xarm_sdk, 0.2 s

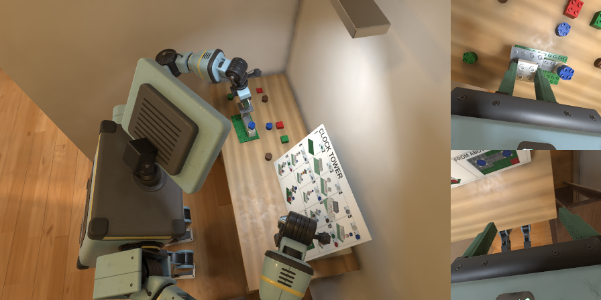R 499 -209 204, 0 0 -100, 0 -100 0, 110. L 479 432 131, 20 3 -98, 15 -99 0, 30. Base. Camera 315 -363 1116, 4 49 -87, 99 -13 -3
right.set_servo_cartesian([499.3, -209.4, 203.6, -179.8, 0.0, 0.0])
right.set_gripper_position(850)
left.set_servo_cartesian([479.1, 432.1, 131.2, 179.9, -11.6, 8.4])
left.set_gripper_position(235)
base.move(0.0, 0.0, 0.0)

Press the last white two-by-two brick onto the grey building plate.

right.set_servo_cartesian([499.6, -209.6, 203.5, -179.8, 0.0, 0.0])
left.set_servo_cartesian([479.5, 431.9, 126.9, 179.9, -11.6, 8.5])
left.set_gripper_position(2)
base.move(-0.1, 0.2, 0.0)
